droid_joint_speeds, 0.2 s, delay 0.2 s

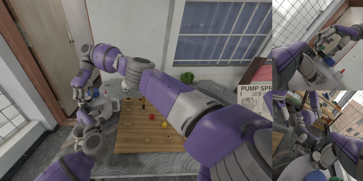R joints 129 26 -82 37 122 -104 -93, 613 -187 178, 0 0 -100, -37 93 0, 35, tips 15 22 125, 24 71 125, 6 71 125, -10 40 66. L joints 86 2 -80 91 -38 -66 160, 594 -201 132, 61 -78 -13, -79 -58 -20, 42, tips 15 -8 125, 15 -86 125, 6 -44 74, -10 -40 66. Torso joints 288. Base. Head -48 31. Camera 182 -67 443, 58 -64 -51, -74 -67 0

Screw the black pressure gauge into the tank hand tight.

[0.08, 0.69, -0.25, 1.18, 0.24, 1.02, 1.33, 0.84, 0.006, 0.055, -0.016, -0.002, -0.029, -0.007, 0.000, -0.029, -0.008, 0.000, 0.001, -0.010, 0.02, 0.00, 0.01, 0.03, 0.02, -0.02, -0.03, 0.57, 0.000, 0.000, 0.000, 0.000, 0.000, 0.000, 0.000, 0.000, 0.000, 0.000, 0.000, 0.000, -0.012, 0.000, 0.000, 0.00, 0.00, 0.00]
